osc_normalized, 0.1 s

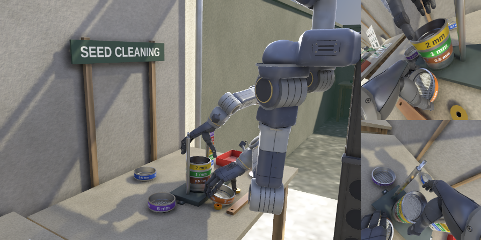R 451 -9 166, 0 0 -100, 97 25 0, 96, tips 15 -19 119, 21 112 120, 4 112 122, -13 113 118, -28 111 98. L 345 4 36, 19 -1 -98, -70 -70 -13, 96, tips 16 11 123, 21 -102 125, 4 -99 125, -12 -96 122, -27 -96 106. Base. Camera -150 999 561, 55 -81 -21, -83 -56 0

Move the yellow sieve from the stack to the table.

[0.000, 0.000, 0.000, 0.000, 0.000, 0.000, -1.00, 0.000, 0.000, 0.000, 0.000, 0.000, 0.000, 0.000, 0.000, 0.000, 0.000, 0.000, 0.000, 0.000, 0.000, 0.000, 0.002, 0.001, 0.029, 0.000, 0.000, 0.000, -0.73, 0.000, 0.000, 0.000, 0.001, 0.006, 0.001, 0.000, 0.000, 0.000, 0.000, 0.000, 0.000, 0.000, 0.000, 0.000, 0.000, 0.000, 0.000]
